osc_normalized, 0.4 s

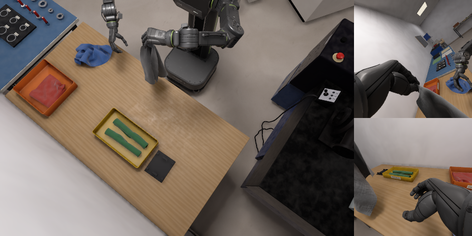R 561 -165 1002, 1 71 -71, 100 -1 0, 40, tips 12 13 105, 18 65 105, 3 66 105, -10 66 102, -23 67 92. L 602 77 1297, 20 -54 -82, -28 77 -57, 0, tips 11 -33 105, 18 -41 105, 4 -42 106, -10 -38 102, -23 -40 92. Base. Camera 1013 501 2095, -24 -16 -96, -55 84 0

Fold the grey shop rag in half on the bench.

[0.000, 0.000, 0.000, 0.000, 0.000, 0.000, 0.01, 0.000, 0.000, 0.000, 0.000, 0.000, 0.000, 0.000, 0.000, 0.000, 0.000, 0.000, 0.000, 0.000, 0.000, 0.000, 0.000, 0.000, 0.000, 0.000, 0.000, 0.000, 1.00, 0.000, 0.000, 0.000, 0.000, 0.000, 0.000, 0.000, 0.000, 0.000, 0.000, 0.000, 0.000, 0.000, 0.000, 0.000, 0.000, 0.000, 0.000]
